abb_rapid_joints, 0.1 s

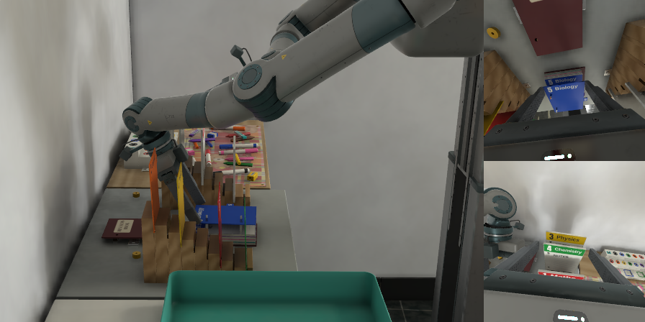R joints 41 44 -83 125 -16 -80 88, 601 -189 244, 88 -1 -48, -1 -100 0, 128. L joints 52 -4 -62 37 60 -99 35, 563 5 68, -47 2 -88, -4 -100 0, 104. Torso joints 901. Base. Camera 477 1567 760, -1 -94 -34, -100 1 1
T_ROB_R: MoveAbsJ [40.7,43.8,-82.9,125.1,-16.3,-80.4,87.7], vmax, fine, tool0;
T_ROB_R: g_MoveTo 127.9;
T_ROB_L: MoveAbsJ [51.7,-4.3,-62.3,37.2,59.8,-98.7,34.6], vmax, fine, tool0;
T_ROB_L: g_MoveTo 103.8;
Set_torso [901.3];
Set_base [0.0,0.0,0.0];

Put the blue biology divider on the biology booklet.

T_ROB_L: MoveAbsJ [50.9,-4.7,-62.8,35.8,58.6,-96.0,33.9], vmax, fine, tool0;
T_ROB_L: g_MoveTo 95.8;
